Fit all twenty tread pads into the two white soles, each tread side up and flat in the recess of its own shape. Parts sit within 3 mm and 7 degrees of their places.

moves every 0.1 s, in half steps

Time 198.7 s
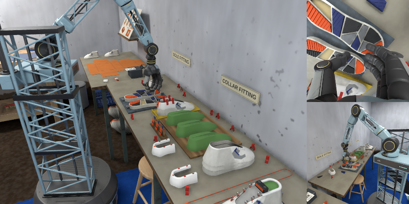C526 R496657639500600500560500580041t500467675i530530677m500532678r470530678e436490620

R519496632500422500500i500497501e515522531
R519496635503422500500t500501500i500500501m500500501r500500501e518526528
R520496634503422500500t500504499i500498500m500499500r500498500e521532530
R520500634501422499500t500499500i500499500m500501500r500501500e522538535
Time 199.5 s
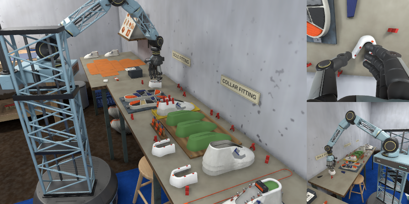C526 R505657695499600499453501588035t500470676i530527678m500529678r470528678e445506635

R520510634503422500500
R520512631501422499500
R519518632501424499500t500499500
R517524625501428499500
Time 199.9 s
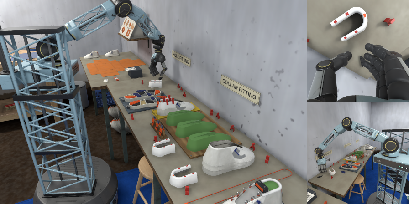C526 R509660723499600499413500550034t500470675i530528678m500528678r470528678e451522646

R517532611501434499500
R513534580501452499500
R506534549501472499500
R504522520503488497500
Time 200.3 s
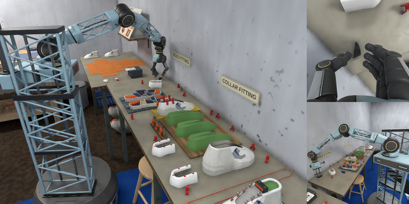C526 R511667738499600499402499521035t500470675i530528678m500528678r470528678e453538657

R502510504
hold
R499500499
hold
hold
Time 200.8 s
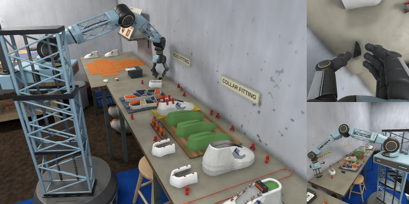C526 R511667738500600500402500521035t500470675i530528678m500528678r470528678e453539657

R501512499
R501524499
R501528499
R500520500
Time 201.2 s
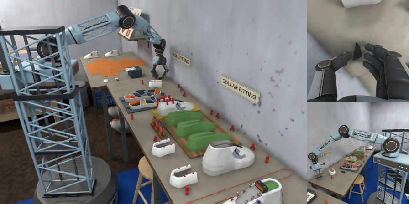C526 R512671738500600500402500521035t500470675i530528678m500528678r470528678e454541658

R500512500
R500508500
R500506500
R500504500
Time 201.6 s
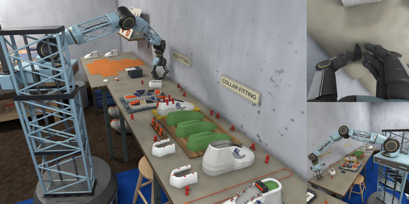C526 R512673738500600500402500521035t500470675i530528678m500528678r470528678e454543658

Rt500502500i500497500m500497500r500497500
Rt500506500i500493500m500494500r500493500
Rt500509500i500490500m500491500r500490500
Rt500500501i500499500m500500501r500499500
Rt500503499i500498499m500498499r500498499
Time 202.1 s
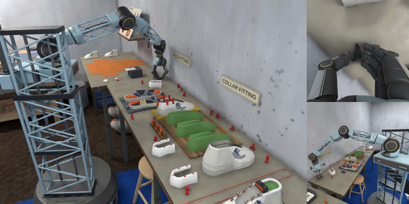C526 R512673738500600500402500521023t500475675i530522678m500522678r470521678e454543658

Rt500506498i500497499m500497499r500497499
hold
Rt500505499
Rm500497500r500499500
hold
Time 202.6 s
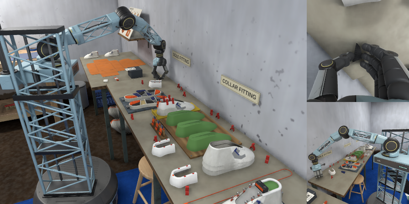C526 R512673738500600500402500521020t500478675i530519677m500521678r470518677e454543658

hold
R496484493499502501500
R490464485499506501500e499468480
R479442461500512500500m500495498
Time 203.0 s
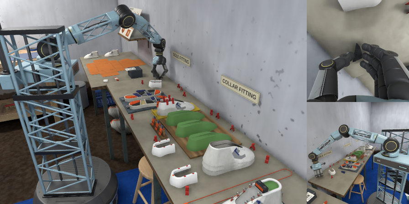C526 R510668736500600500403500524020t500478675i530519677m500522678r470518677e454540657

R465438435500520500500t500501500
R452444414500528500500i500501501m500496499
R444458402500534500500
R442470394499534501500t500502499i500499500
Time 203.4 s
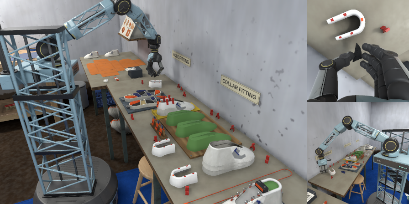C526 R500658718501600500410501543021t500477675i530520678m500521678r470518677e449518645

R441476390500534503500t500503499m500496499
R441484390500536503500
R439488389499536501500
R441492390499536501500t500504499m500495499r500499500
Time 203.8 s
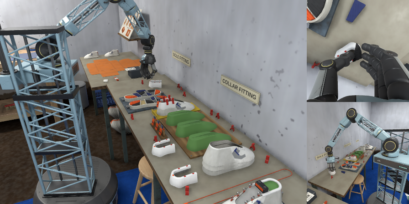C526 R488655695501600501423500564020t500478675i530518677m500521678r470518677e442501635

R440496392499536501500
R438498390499536501500
R440502392499536501500i500499500e470454459
R440504392500536503500m500494498e472460460
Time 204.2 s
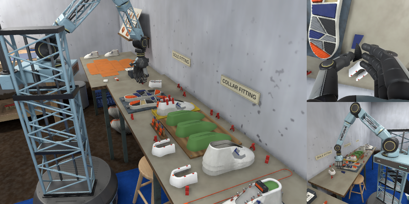C526 R475655673501600501443500582020t500478675i530518677m500522678r470518677e434489627

R441506390500536503500e472464466
R441508390499536501500r500499500e472468471
R441512393499534501500
R444516399499532501500
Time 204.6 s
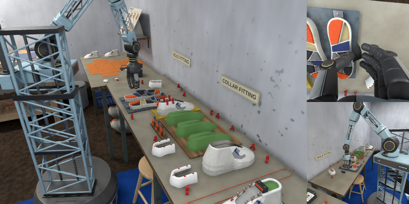C526 R463657650500600501465499594020t500478675i530518677m500521678r470517677e428482620

R451518408499530501500t500503499
R462518435499522501500t500502500r500501500
R477518460499514501500t500501500i500501500m500495498
R489514482
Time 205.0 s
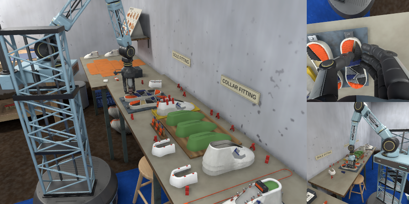C526 R456661638500600501480499598020t500477676i530518677m500521678r470517677e427481617

R497508494m500496499
R500504500
Rm500497499
hold
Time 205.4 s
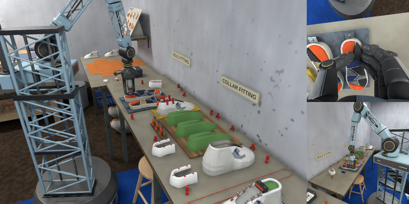C526 R456662637500600500479499598020t500477676i530518677m500521678r470518677e428482618

hold
R501502501
R503506503
R503508503
hold
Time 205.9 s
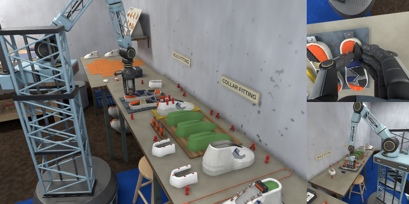C526 R457663638500600500479500598020t500477676i530518677m500521678r470518677e429483619

R500502500
Rm500497499
Rt500501500m500499500
Rt500499500m500501500
R499500499i500501500r500501500
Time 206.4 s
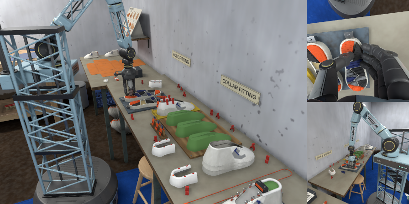C526 R457663638500600500479500598021t500477676i530518677m500521678r470518677e429483619

Rt500499500i500502500m500501500r500502500
Rt500498500i500503500m500502500r500504500
Rt500496500i500506501m500504500r500506501
Rr500506501
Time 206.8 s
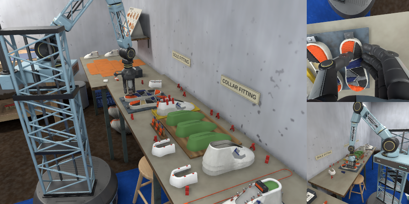C526 R456663638500600500479500598025t500475676i530522678m500524678r470521677e429483619

hold
Ri500502500
R500498500t500499500
R500492500r500501500
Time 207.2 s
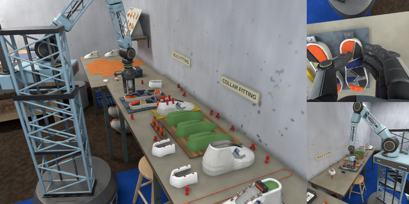C526 R457663638500600500479500598030t500472676i530525678m500526678r470525678e429483619

R501484501
R504480507500508500500
R508480518500518500500t500498500i500502500m500502500r500502500
R515486533500532500500t500495500i500505500m500505500r500505500
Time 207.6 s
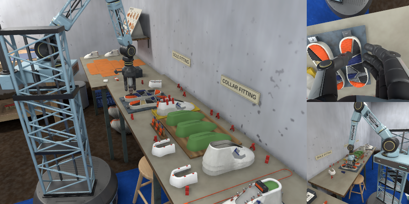C526 R458659640500600500488500599032t500471676i530526678m500527678r470527678e427481618

R521492545500546500500t500492500i500509500m500508500r500508500
R527498553500558500500t500490500i500511500m500510500r500510500
R530500561500564500500t500488500i500511500m500511500r500511500
R532504565500568500500t500488500i500511500m500512500r500512500
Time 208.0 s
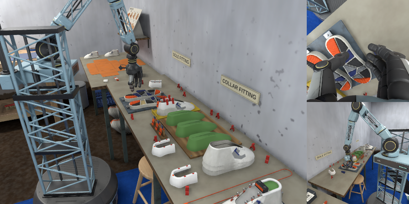C526 R464659652500600500530500595055t500460676i530538678m500538678r470538678e426482628

R532508565500568500500t500489500i500510500m500511500r500511500
R533512564500568500500
R530516561500566500500
R527522556499558499500
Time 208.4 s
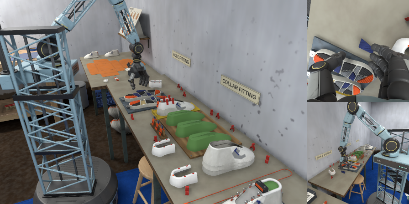C526 R470661665500600500571500570072t500452676i530546678m500547678r470547678e426487641

R523526549499550499500
R515526533500534500500
R509522517501520499500
R506514505
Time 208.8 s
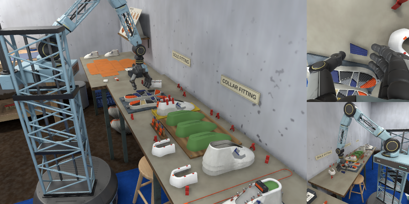C526 R474666671500600500585500552072t500451676i530547678m500547678r470547678e427493651

R500508503
R499504501
hold
hold
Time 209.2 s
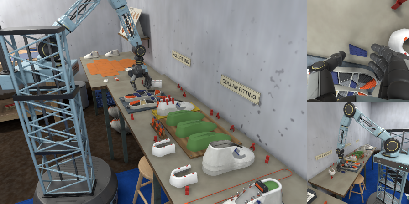C526 R474667671500600500585500553072t500451676i530547678m500547678r470547678e428493651

R501512499
R504524498
R503526500
R500520500
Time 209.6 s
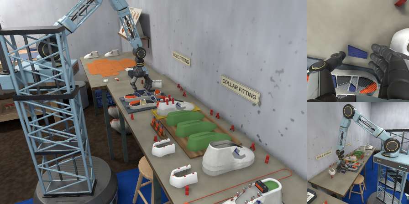C526 R474671671500600500585500553072t500451676i530547678m500547678r470547678e430496652

R499514499
R500510500
hold
Ri500501500
Rt500499500
Rt500504500i500497500m500497500r500497500
Rt500507500i500493500m500493500r500493500
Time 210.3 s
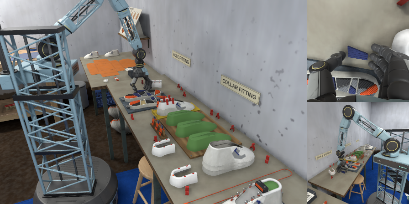C526 R474673671501600500585499553072t500451676i530546678m500546678r470547678e431497652

Rt500510500i500495500m500490500r500490500
Rt500505500i500495500m500495500r500495500
Rt500505500i500495500m500495500r500495500
Rt500501500i500495500m500499500
